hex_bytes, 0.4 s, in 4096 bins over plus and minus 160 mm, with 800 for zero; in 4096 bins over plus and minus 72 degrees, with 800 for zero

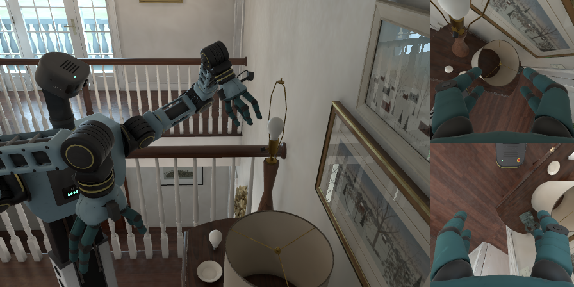R -203 498 457, 0 100 0, 68 0 73, 112, tips 19 -66 131, 19 66 131, -19 66 131, -19 -66 131. L 107 457 926, 48 83 -27, 38 -48 -79, 67, tips 19 41 131, 19 -41 131, -19 -41 131, -19 41 131. Camera 1973, 1 51 86, 100 -1 0

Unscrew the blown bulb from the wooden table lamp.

800801800800800800000800800800800800800800800800800800800A4F5FB7E677A941536644800800800800800800800800800800800800
